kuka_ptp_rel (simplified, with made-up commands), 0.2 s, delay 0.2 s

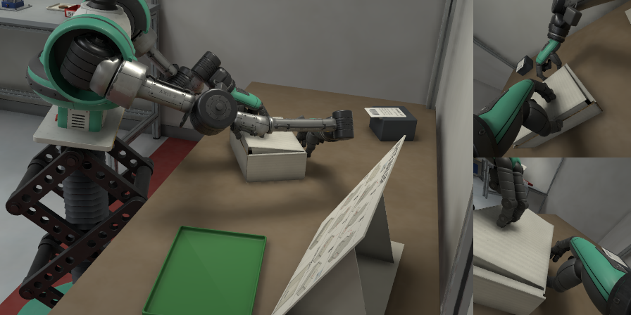R joints 71 3 -38 27 93 -88 -81, 577 2 55, -22 32 -92, -5 94 34, 35, tips 15 21 124, 24 71 125, 7 72 125, -10 40 66, -22 39 60. L joints 46 14 -60 122 1 -113 67, 423 -11 107, 9 3 -100, -99 -15 -9, 46, tips 15 -17 124, 23 -78 126, 6 -79 125, -10 -42 61, -21 -40 56. Torso joints 240. Base. Camera 294 -1463 748, 6 90 -44, 100 -5 4

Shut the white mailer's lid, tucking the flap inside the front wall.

R: PTP_REL {A1 -0.07, A2 0.07, A3 0.00, A4 0.21, A5 0.00, A6 0.00, A7 0.10}
R: GRIP(35.4)
L: PTP_REL {A1 0.29, A2 0.10, A3 -0.15, A4 -0.06, A5 0.47, A6 -0.11, A7 0.44}
L: GRIP(50.7)
L: SET_index({index_x 0.2, index_y -1.1, index_z 0.0})
L: SET_ring({ring_x 0.1, ring_y 0.1, ring_z 1.1})
L: SET_little({little_x -0.3, little_y 0.1, little_z 1.2})
